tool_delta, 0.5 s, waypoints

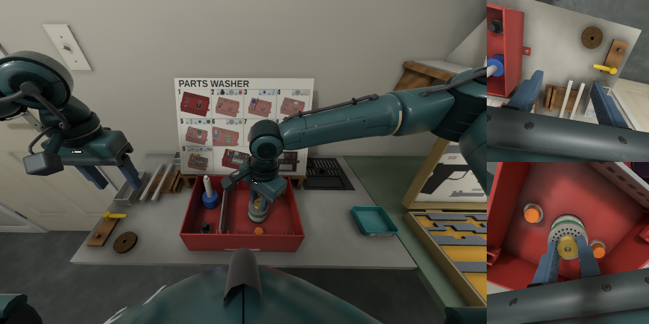R 43 386 260, 0 100 0, -69 0 73, 25. L -273 274 235, 0 100 0, -100 0 1, 67. Base. Head 0 42. Camera 477, 0 67 74, 100 0 0

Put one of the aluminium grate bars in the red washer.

R501499499500500568475 L500500500500500500500 B500500500
